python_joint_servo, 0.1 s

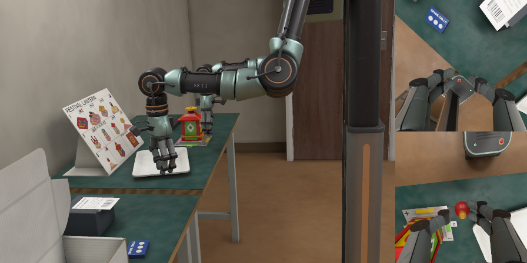R joints 8 6 79 5 -87 -88, 459 -277 93, 0 0 -100, 5 100 0, 18, tips 0 -17 145, 12 18 146, -12 18 147. L joints 8 26 87 26 -95 131, 458 403 172, 0 0 -100, 68 -74 0, 26, tips 0 22 146, 12 -20 146, -12 -20 146. Torso joints 917. Base. Camera 93 1531 583, 22 -94 -26, -98 -20 -7
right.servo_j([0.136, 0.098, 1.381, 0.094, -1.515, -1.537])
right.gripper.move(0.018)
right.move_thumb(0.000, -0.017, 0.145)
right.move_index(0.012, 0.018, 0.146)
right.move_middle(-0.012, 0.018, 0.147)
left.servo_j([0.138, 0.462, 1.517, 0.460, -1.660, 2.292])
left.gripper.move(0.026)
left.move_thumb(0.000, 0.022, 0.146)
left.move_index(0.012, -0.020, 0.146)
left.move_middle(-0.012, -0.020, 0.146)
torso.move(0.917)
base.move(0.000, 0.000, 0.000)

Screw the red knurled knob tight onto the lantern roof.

right.servo_j([0.147, 0.108, 1.390, 0.102, -1.535, -1.590])
right.gripper.move(0.003)
right.move_thumb(0.000, 0.003, 0.136)
right.move_index(0.012, 0.002, 0.140)
right.move_middle(-0.012, 0.001, 0.140)
left.servo_j([0.138, 0.463, 1.516, 0.461, -1.660, 2.291])
left.move_index(0.012, -0.021, 0.147)
left.move_middle(-0.012, -0.021, 0.147)
